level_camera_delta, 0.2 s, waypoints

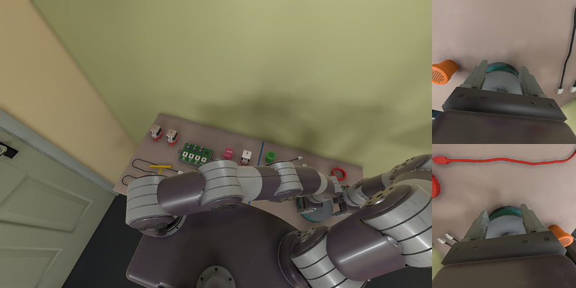R 509 842 185, 2 100 0, -8 0 -100, 70. L 363 841 198, -5 100 1, 9 0 100, 70. Base. Camera 896, 0 86 50, 100 0 0

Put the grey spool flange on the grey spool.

R491503499500502503498 L511496498499501496498 B500500500
